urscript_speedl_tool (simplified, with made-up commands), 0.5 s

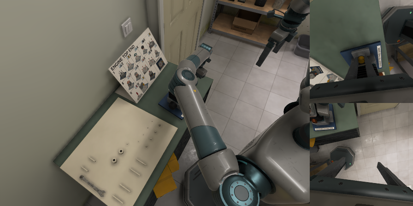R 526 661 648, 0 100 0, 79 0 62, 128. L 146 917 662, -32 90 -28, 68 1 -74, 24. Base. Camera 988, -6 86 52, 100 6 0

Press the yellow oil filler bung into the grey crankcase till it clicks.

right: speedl(in_tool([0.000, 0.000, 0.000, 0.00, 0.00, 0.00]), a=5)
right: rq_move(0)
left: speedl(in_tool([-0.002, 0.000, -0.006, 0.00, 0.00, 0.01]), a=5)
left: rq_move(255)
set_base([0.000, 0.000, 0.000])
